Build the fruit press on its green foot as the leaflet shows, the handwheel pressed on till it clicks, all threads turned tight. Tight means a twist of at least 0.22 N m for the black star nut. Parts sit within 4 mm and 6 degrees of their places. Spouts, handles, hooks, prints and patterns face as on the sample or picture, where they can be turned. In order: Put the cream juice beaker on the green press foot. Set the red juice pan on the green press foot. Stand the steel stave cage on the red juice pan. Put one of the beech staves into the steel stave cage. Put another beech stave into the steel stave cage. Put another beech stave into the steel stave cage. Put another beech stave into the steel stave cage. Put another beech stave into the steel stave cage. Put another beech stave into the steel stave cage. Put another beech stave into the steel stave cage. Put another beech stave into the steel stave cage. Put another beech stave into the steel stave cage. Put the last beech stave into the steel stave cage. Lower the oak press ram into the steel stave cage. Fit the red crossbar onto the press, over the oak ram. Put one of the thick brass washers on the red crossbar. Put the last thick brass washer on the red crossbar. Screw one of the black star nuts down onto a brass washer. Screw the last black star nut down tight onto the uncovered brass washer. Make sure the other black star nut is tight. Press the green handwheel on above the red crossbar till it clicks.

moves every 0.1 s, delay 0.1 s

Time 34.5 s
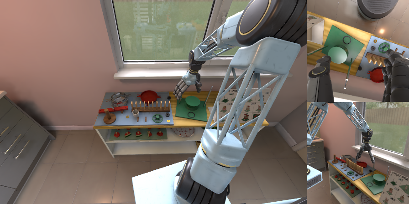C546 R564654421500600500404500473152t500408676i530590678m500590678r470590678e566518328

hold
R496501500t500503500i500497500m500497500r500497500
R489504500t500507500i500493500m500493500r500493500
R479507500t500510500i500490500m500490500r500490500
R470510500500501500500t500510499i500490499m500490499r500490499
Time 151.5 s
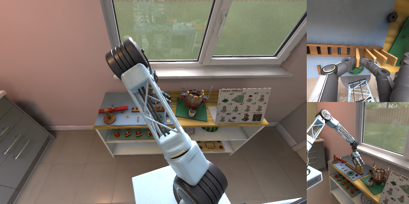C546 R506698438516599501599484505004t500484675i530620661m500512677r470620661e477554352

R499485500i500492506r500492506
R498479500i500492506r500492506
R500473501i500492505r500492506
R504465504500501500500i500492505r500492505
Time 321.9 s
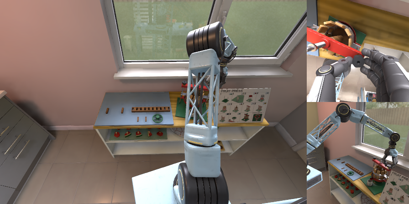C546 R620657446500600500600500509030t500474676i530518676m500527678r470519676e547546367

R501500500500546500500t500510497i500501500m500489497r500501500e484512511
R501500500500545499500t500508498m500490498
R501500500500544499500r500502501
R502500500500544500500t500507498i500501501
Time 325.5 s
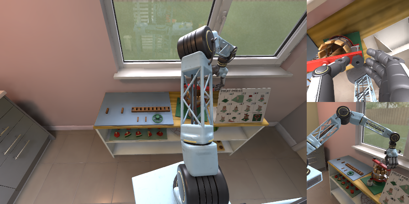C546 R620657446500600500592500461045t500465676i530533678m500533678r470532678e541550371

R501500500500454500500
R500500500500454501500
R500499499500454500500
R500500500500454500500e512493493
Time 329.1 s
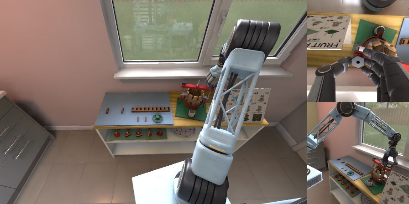C546 R620657446500600500400500509030t500474675i530521677m500527679r470522676e575538353

R498499500500546500500i500494499m500482495r500494499
R498499500500546500500t500518493i500498500m500482495
R498499501500547500500t500517494m500482495r500499500
R498499501500547500500t500514496i500501501m500485496r500501501
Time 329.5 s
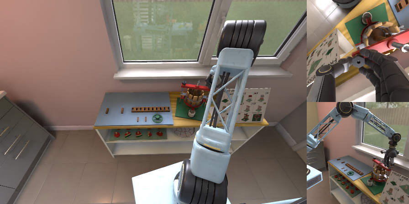C546 R620657446500600500430500571029t500475675i530514675m500527678r470515675e569539356

R498499501500546499500t500512496i500503501m500487497r500503501
R498499501499546499500t500510496i500504501m500488497r500504501
R498500502499546500500t500509497i500504501m500489497r500504501
R499500502500546500500t500507498i500503501r500503501
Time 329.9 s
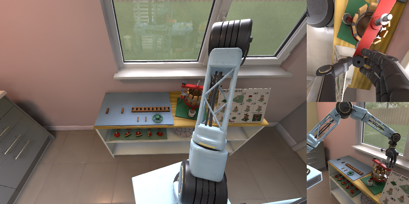C546 R620657446500600500492500600030t500474675i530517676m500527679r470517676e562540359

R499500501500547499500t500510497m500489497e481506509
R499500501500547500500t500513496i500499500m500487497r500499500
R499500501500546500500
R500500501500546500500
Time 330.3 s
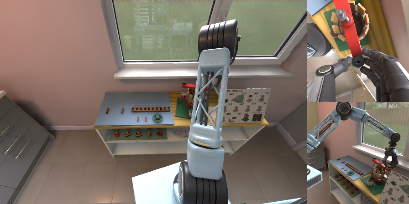C546 R620657446500600500558500581030t500473675i530519676m500526679r470519676e555542362

R500500502500546499500
R500500502500547500500t500511497m500488497
R500500501500547500500t500510497i500501500m500489497r500501500e483511511
R501500501500546500500t500509498m500490498r500502501
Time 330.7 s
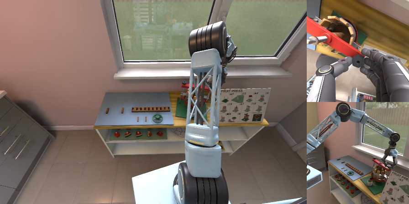C546 R620657446500600500597500524030t500473676i530518676m500526679r470518676e549545366

R500500501500546499500t500508498i500502501
R501500501500545500500t500507498r500502501
R501500501500545500500i500502501m500491498
R501501500500545500500t500505498m500492497r500502500
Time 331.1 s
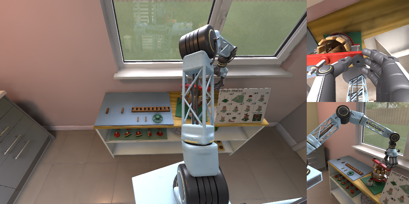C546 R620657446500600500590500457030t500473676i530520677m500527679r470520677e542549370

R501501500500544500500t500504499i500502500m500493498r500502500e486513510
R501501500500544500500
R501500500499544500500t500506498m500492498
R501500500499544500500t500509497i500498499m500489497r500498499
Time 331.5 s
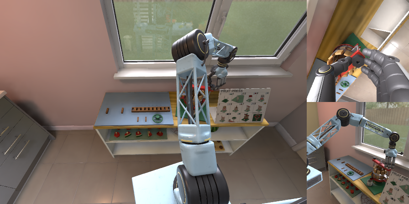C546 R620657446500600500536500407031t500472676i530521677m500526679r470522677e535555375

R501501500500544499500t500512496i500497499m500489497r500497499
R501500500500545499500t500512496i500497499m500488496r500497499e487515509
R501500499500545500500t500512496
R501501499500544500500i500498500
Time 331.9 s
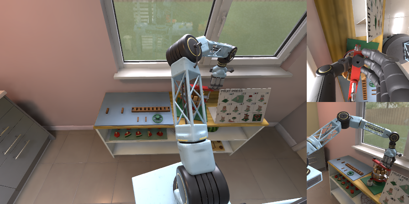C546 R620657447500600500479500402030t500474675i530519676m500527679r470519676e531560377

R501500499500538500500t500511497i500499500m500487497
R500500499500531500500
R500500499500519500500t500510497m500488497e494508504
R500500499500507500500t500509497i500501500m500489497
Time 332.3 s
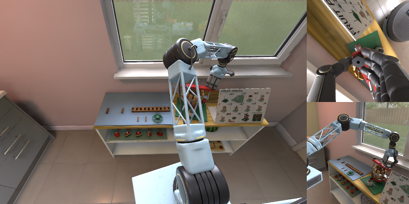C546 R620657447500600500432500426030t500474676i530518676m500527679r470519676e528564380

Rt500508498r500501501
R500500499500500500500t500507498i500502501m500490498
R500500499
Rt500506498m500492498r500501500
R500500499500498500500t500503499m500496499
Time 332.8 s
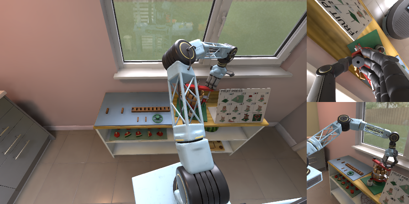C546 R620657447500600500430500429030t500473676i530519677m500527679r470520677e527566381

R500500499500497500500t500501500i500499499m500500499r500500499
Rt500499500i500500499m500501500r500501500
R500500499500499500500m500501500
R500500499500492500500t500499500i500502500m500501500r500502500
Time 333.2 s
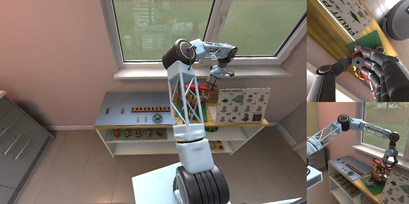C546 R620657447500600500432500427033t500472676i530519676m500528679r470520676e528566381

R500500500500481500500t500498500i500503500m500502500r500503500
R500500500500470500500t500494500i500508501m500505500r500507501
R500500500500461500500t500491499i500511501m500505499r500510501
R499499500500457500500t500494499i500510501e508488493
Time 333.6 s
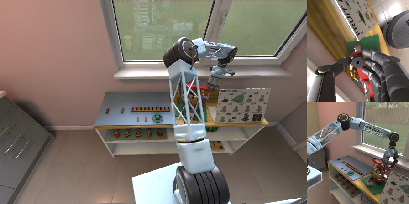C546 R620657446500600500454500411037t500469676i530522676m500530679r470524677e529563379

R500499500500456500500t500498500r500506501
R500500500500456500500i500503501
R500500500500456500500i500502501
R500499500500456500500
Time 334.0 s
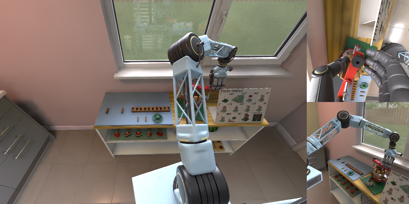C546 R620657446500600500518500402046t500464676i530532678m500534678r470532678e534557376

R500499500500456501500m500499500e511489492
R500499500500456501500
R500500500500456500500
R499500500501456500500
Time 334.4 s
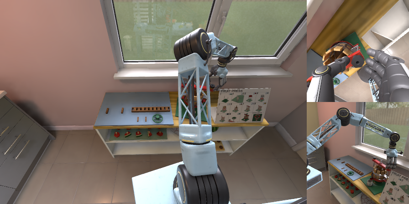C546 R620657446500600500575500434045t500465676i530533678m500533678r470533678e539552372

R500500499500456500500
R500499500500455500500
R500500500500454501500
R499500500500454501500e514492493
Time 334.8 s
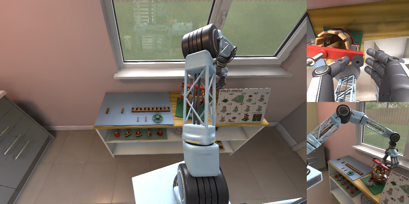C546 R620657446501600500600499495045t500465676i530533678m500533678r470533678e545547368

R500500500500454500500
R500500500500454500500
R500499499500454501500
R501499499500454501500
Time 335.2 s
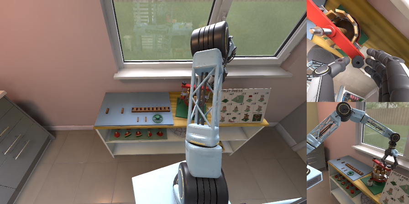C546 R620658446500600500579500561045t500465676i530533678m500533678r470533678e552544365

R500500500500454500500
R500499501501454500500e512495493
R500499500500454500500
R500500499500454500500
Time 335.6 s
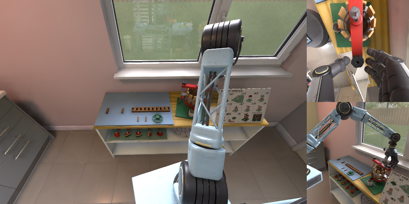C546 R620657447500600500521500598045t500465676i530533678m500533678r470533678e558541361

R500500500500454500500
R500500500500454501500
R500500500500454501500
R500500500500454500500
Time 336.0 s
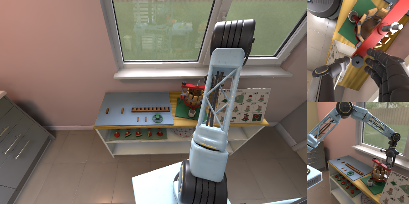C546 R620657447500600500453500588045t500465676i530533678m500533678r470533678e565539358

R500499500500454500500
R499500500500454500500
R500500500500454500500
R500500499500454500500
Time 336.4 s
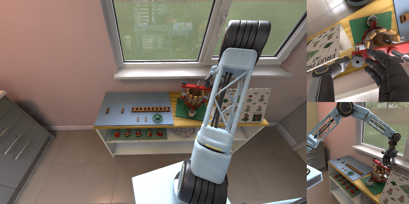C546 R620657446500600500407500538045t500465676i530533678m500533678r470533678e572538354

R500499500500457501500
R500500500500466501500e509501496
R500500500500477500500
hold
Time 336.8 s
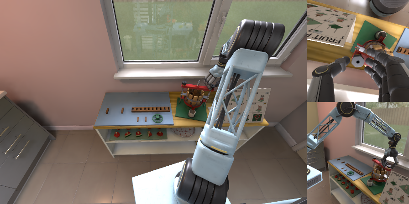C546 R620657446500600500403500476045t500465676i530533678m500533678r470533678e577538352

R500499500500498500500
hold
hold
R500500499500502500500t500503500i500497500m500497500r500497500
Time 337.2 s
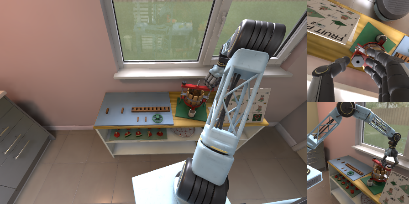C546 R620657447500600500405500467045t500465676i530533678m500533678r470533678e578538351

R500500499500503500500t500505500i500495500m500495500r500495500
Rt500505500i500495500m500495500r500495500
R500500500500501500500t500505500i500495500m500495500r500495500
Rt500505500i500495500m500495500r500495500
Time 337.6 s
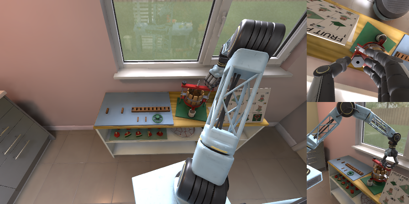C546 R620657446500600500405500470037t500468676i530529678m500529678r470529678e578538351

R500500500500502500500t500502500i500499500m500499500r500499500
R500500500500511500500t500506498i500498499m500497499r500498499
R499500500500522500500t500514495i500494498m500492498r500494498
R499500500500533500500t500522491i500489496m500487496r500489496
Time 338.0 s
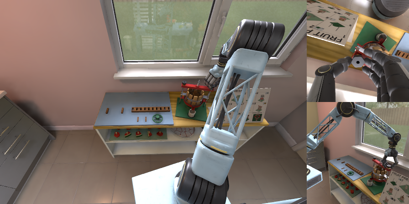C546 R620657446500600500403500477033t500471676i530526678m500527678r470525678e577538352

R499500500500542500500m500487496
R499500500500546500500t500521492i500492498m500484495r500492498
R498499500500546499500t500519493
R497499500500546499500i500498500r500498500
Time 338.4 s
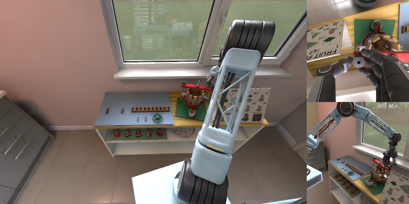C546 R620657446499600500406499535029t500476674i530515674m500528678r470515674e572538354

R497499501500547499500t500516495i500501501m500484496r500501501
R498499501500547500500t500512496i500504501m500488497r500504501
R498499502500547500500t500509498i500504502m500489498r500504502
R499500502500547500500t500507498i500505502m500491498r500505502e481505511
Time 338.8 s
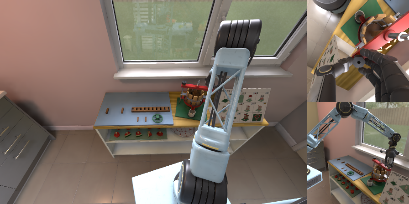C546 R620657446500600500450500587030t500475675i530514675m500528678r470514675e566539357

R499500502500546499500t500506498r500504501
R499500502499546499500t500505498i500504501m500492498r500504501
R500500501500547500500t500505499
R500500501500547500500t500507498i500501500m500492498r500501500
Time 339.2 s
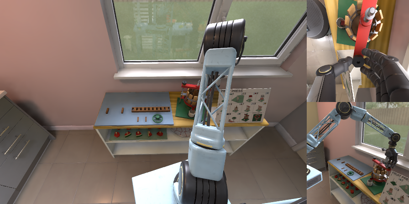C546 R620657446500600500518500598031t500473676i530519677m500527678r470519677e558541361

R500500501500547500500t500511497i500499500m500491498r500499500
R500500501500546499500i500498499m500490497r500498499
R500500501500546499500
R501500501500546500500
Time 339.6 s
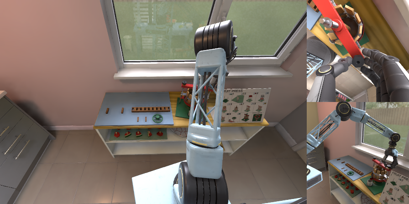C546 R620657446500600500577500563030t500473676i530520677m500527678r470519677e552543364

R501500501500546500500t500509497e483511510
R501500500500547500500i500501500m500491497
R501500500500547499500m500491498r500501501
R502500500500545499500i500500501r500500501
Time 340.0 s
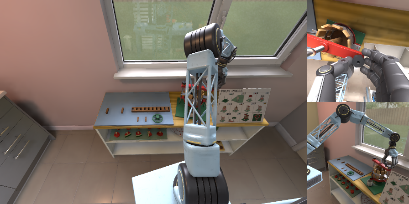C546 R620657446500600500600500498030t500474676i530519676m500527678r470519676e545547368

R501500500500544500500t500511496i500499500m500490497r500499500
R501500500500545500500t500511497
R502500499500545500500t500509498
R501500499500544500500e486514510
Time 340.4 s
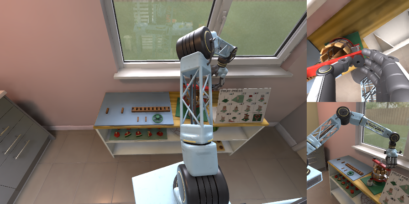C546 R620657447500600500571500429030t500474676i530519676m500527678r470518676e538552373

R501500499499544500500t500508498i500501501m500491498r500501501
R501501499499544499500t500507498m500492499
R501500499500544499500t500506498i500502501r500502501
R501500498500545500500t500505498m500493498
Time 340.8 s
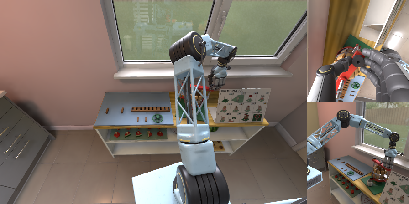C546 R620657447500600500520500402031t500473676i530520677m500527679r470519677e534557376

R501501499500545500500t500504499i500502500m500494498r500502500
R501501499500544500500t500503499i500502500m500495498r500502500e489516509
R500500499500538500500t500504499m500494498
R500501499499530500500t500507498i500499500m500493498r500499500
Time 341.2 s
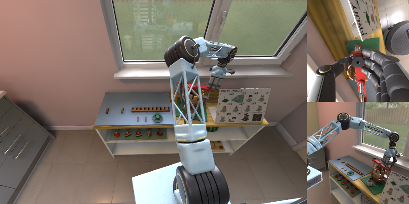C546 R620657447500600501455500411031t500473676i530521677m500527679r470521677e529563379

R501500499500519500500t500510497i500497499m500491498r500497499
R500501499500508500500t500512496m500490497
R500500499t500510497
hold
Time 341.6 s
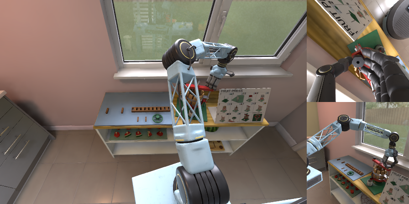C546 R620657446500600500430500429030t500473676i530520677m500527678r470519677e527565380

Rt500508498m500491498
R500500499500498500500t500504499m500496499
R500500499500497500500t500499500m500500501
R500500499500497500500i500501500m500501500r500501500
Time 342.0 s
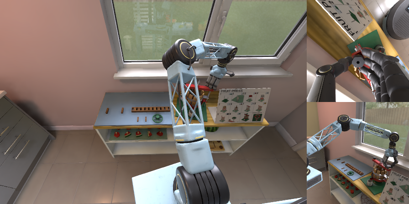C546 R620657446500600500431500428031t500473676i530519676m500527679r470519677e527565381

Rt500499500i500502500r500502500
R500500499500492500500m500501499
R500500500500482500500t500498500i500503500m500502500r500503500
R500500500500470500500t500494500i500507501m500505500r500507501
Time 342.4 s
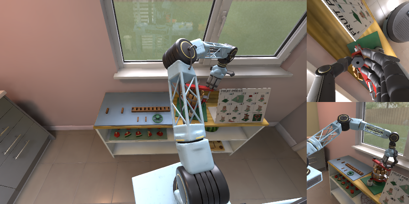C546 R620657446500600500439500421034t500471676i530521676m500528678r470520677e528565380

R499500500500461500500t500491500i500510501m500506500r500511501e507490495
R499499500500457500500t500494500i500509501m500504500r500510501
R500500500500456500500t500498500i500506501m500501500
R501499500500456500500i500504501
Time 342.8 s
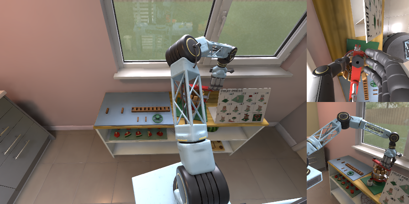C546 R620657446500600500492500400046t500464676i530530677m500534679r470531678e531560378

R500500500500456500500
R499499500500456500500e510488493
R500499499500456500500
R500499500500456500500
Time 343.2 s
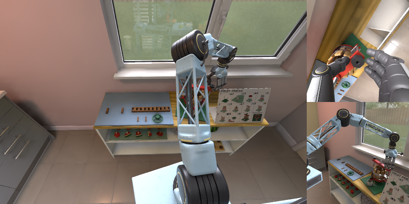C546 R620658446500600500556500417046t500464676i530533678m500533679r470532678e536555374

R500500500500456501500
R500500500500455501500
R500500500500455500500e512491492
R499499500500455500500
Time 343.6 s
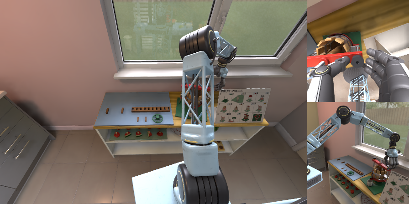C546 R620658446500600500598500479046t500464676i530533678m500533679r470532678e543548370

R499500500500455500500
R501500500500454501500
R501499499500454501500
R500500500500454500500
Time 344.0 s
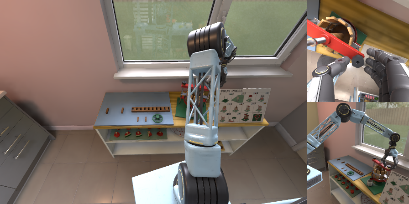C546 R620658446500600500592500538046t500464676i530533678m500533679r470532678e548545367

R499499500500454500500e512493492
R499500500500454500500
R500500500500454501500
R500500499500454501500
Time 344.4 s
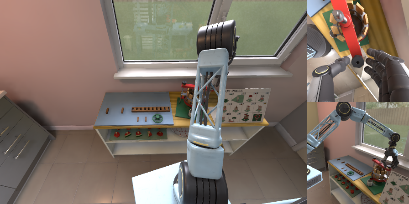C546 R620658446500600500546500589046t500464676i530533678m500533679r470532678e554542363

R501499499500454500500
R500500500500454500500
R500500500500454501500e513496493
R500500500500454501500
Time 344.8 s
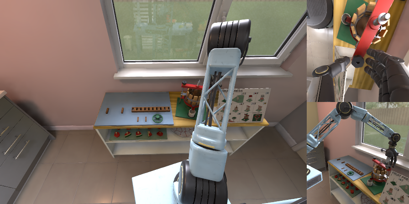C546 R620658446500600500478500598046t500464676i530533678m500533679r470532678e562540359

R500499500501454500500
R500499500501454500500
R500500500500454500500
R500500500500454500500
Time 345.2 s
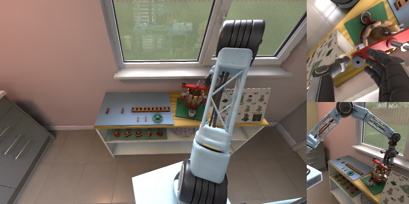C546 R620658446500600500420500560046t500464676i530533678m500533679r470532678e568539356

R500500500500454500500
R500499499500454500500
R500500500500458500500
R500500500500466500500
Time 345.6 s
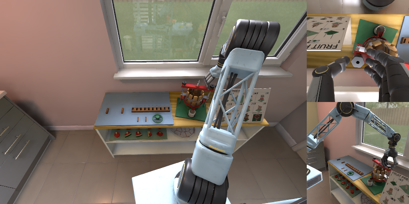C546 R620658446501600500400501495046t500464676i530533678m500533679r470532678e575538353

R500500500500477501500
R499500500500490501500
R500500500500498500500
hold
